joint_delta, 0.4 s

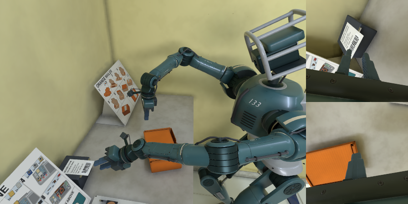R joints 113 25 -112 80 -71 79 45, 546 -127 147, 9 1 -100, 9 -100 0, 0. L joints 100 17 -126 65 -137 28 7, 751 116 98, 85 -13 -50, -52 -13 -85, 26. Torso joints 323. Base. Camera 559 673 742, -5 -85 -53, -100 7 -2

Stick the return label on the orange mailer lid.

R502499501498501503499500 L449463509395489441358500 T498 B500500500
